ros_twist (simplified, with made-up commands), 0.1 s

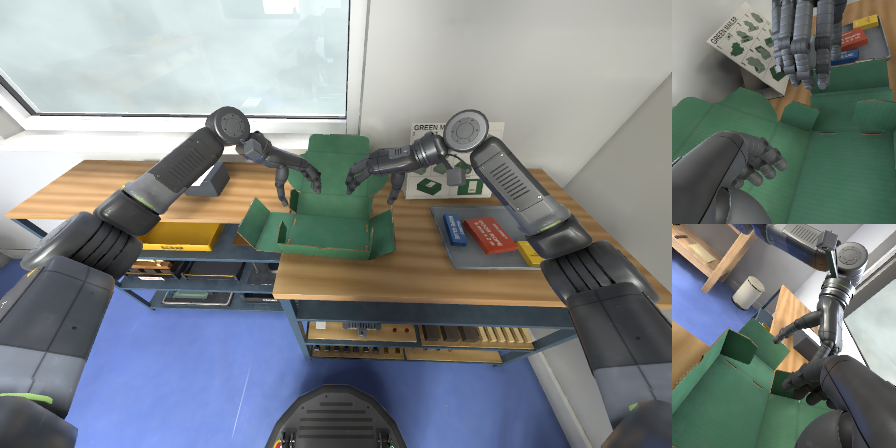R 543 -83 171, 13 25 -96, 11 96 26, 89, tips 15 -5 125, 21 99 126, 4 99 125, -12 99 121, -28 99 105. L 580 92 137, -17 -15 -98, -51 86 -4, 78, tips 15 -1 124, 21 -93 125, 4 -93 125, -12 -93 122, -28 -95 107. Base. Head 0 42. Camera 126 0 519, 68 0 -74, 0 -100 0

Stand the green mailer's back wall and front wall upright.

right_twist: {linear: {x: 0.003, y: 0.061, z: -0.013}, angular: {x: -0.28, y: 0.07, z: -0.01}}
right_gripper: {position: 0.089}
right_thumb: {thumb_x: 0.000, thumb_y: 0.000, thumb_z: 0.000}
right_index: {index_x: 0.000, index_y: 0.000, index_z: 0.000}
right_middle: {middle_x: 0.000, middle_y: 0.000, middle_z: 0.000}
right_ring: {ring_x: 0.000, ring_y: 0.000, ring_z: 0.000}
right_little: {little_x: 0.000, little_y: 0.000, little_z: 0.000}
left_twist: {linear: {x: 0.019, y: 0.012, z: 0.006}, angular: {x: -0.08, y: 0.26, z: 0.62}}
left_gripper: {position: 0.078}
left_thumb: {thumb_x: 0.000, thumb_y: 0.000, thumb_z: 0.000}
left_index: {index_x: 0.000, index_y: 0.000, index_z: 0.000}
left_middle: {middle_x: 0.000, middle_y: 0.000, middle_z: 0.000}
left_ring: {ring_x: 0.000, ring_y: 0.000, ring_z: 0.000}
left_little: {little_x: 0.000, little_y: 0.000, little_z: 0.000}
cmd_vel: {linear: {x: 0.000, y: 0.000}, angular: {z: 0.00}}
head: {pan: 0.00, tilt: 0.00}
